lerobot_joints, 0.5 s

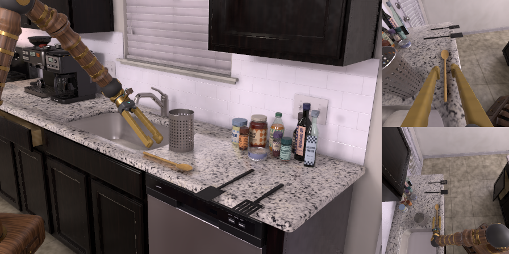R joints -53 18 122 112 -58 132, 629 390 88, 68 -40 -61, -51 -86 -1, 40. Camera 981 -1225 684, -11 94 -31, 99 12 1
{"j1.pos": -52.9, "j2.pos": 17.6, "j3.pos": 122.4, "j4.pos": 112.4, "j5.pos": -57.9, "j6.pos": 132.2, "grip.pos": 29}

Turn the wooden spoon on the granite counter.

{"j1.pos": -53.2, "j2.pos": 19.2, "j3.pos": 120.8, "j4.pos": 114.6, "j5.pos": -59.7, "j6.pos": 131.7, "grip.pos": 29}
